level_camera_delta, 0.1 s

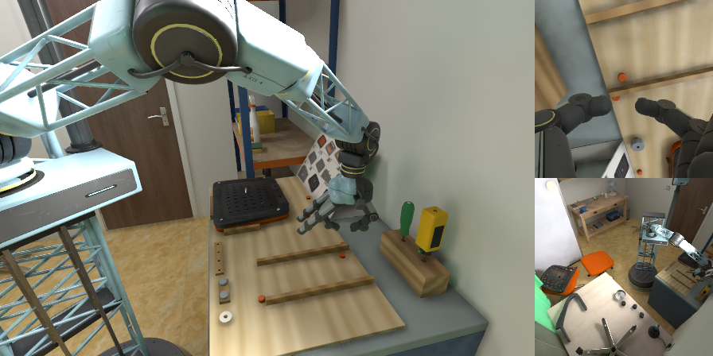R 197 474 633, -4 100 0, -100 -4 7, 28, tips 0 -27 158, 30 125 157, 0 24 160, -30 124 157. Base. Camera 588, -2 43 90, 100 5 0

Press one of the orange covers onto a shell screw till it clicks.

R499524501500500500499t500501500i500500500m500500500r500500500 B500500500
